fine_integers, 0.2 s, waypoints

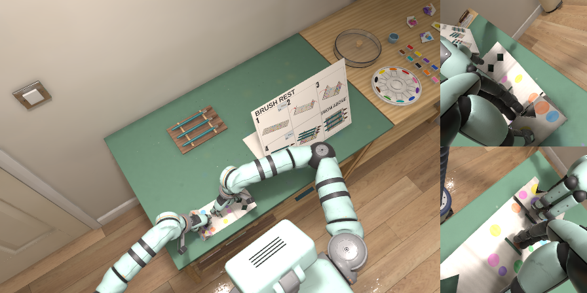R 459 -39 30, 2 -33 -94, -5 94 -33, 81, tips 13 -11 103, 18 89 104, 4 90 105. L 438 80 31, 0 0 -100, -6 100 0, 23, tips 13 -21 104, 18 -57 105, 3 -57 105. Base. Camera 112 133 1285, 41 -19 -89, -48 -88 -4
45905,-3913,3027,-835,30810,-5201,8060,1262,-1077,10315,1806,8873,10399,352,9003,10529,43770,8046,3106,897,-31376,14,2293,1254,-2109,10448,1787,-5668,10532,339,-5656,10483,0,0,0

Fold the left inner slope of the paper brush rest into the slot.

45910,-4011,2627,-881,30808,-5454,8045,1229,-1080,10283,1813,8894,10393,409,9658,10435,43750,8023,3878,893,-31375,8,2183,1271,-2170,10435,1840,-5589,10533,339,-5602,10467,1,2,0
